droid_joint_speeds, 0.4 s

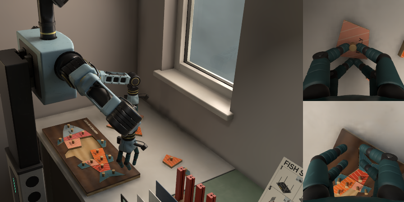R joints 28 76 -77 129 46 -64 -148, 266 -275 898, 0 0 -100, -87 -49 0, 23, tips 19 -19 131, 19 20 131, -19 20 131, -19 -20 131. L joints 41 -1 -12 37 7 -78 69, 560 183 847, 0 0 -100, -49 -87 0, 10, tips 19 12 131, 19 -14 131, -19 -6 132, -19 7 131. Torso joints 862. Base. Camera -408 -1441 1872, 50 74 -44, 84 -55 3

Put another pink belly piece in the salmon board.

[0.00, 0.00, 0.00, 0.00, 0.00, 0.00, 0.00, 0.80, 0.000, 0.000, 0.000, 0.000, 0.000, 0.000, 0.000, 0.000, 0.000, 0.000, 0.000, 0.000, -0.05, 0.01, 0.00, 0.15, 0.00, -0.10, 0.01, 1.00, 0.000, -0.012, -0.006, 0.000, 0.019, -0.009, 0.000, 0.019, -0.011, 0.000, -0.018, -0.010, 0.000, 0.000, 0.000, 0.000]
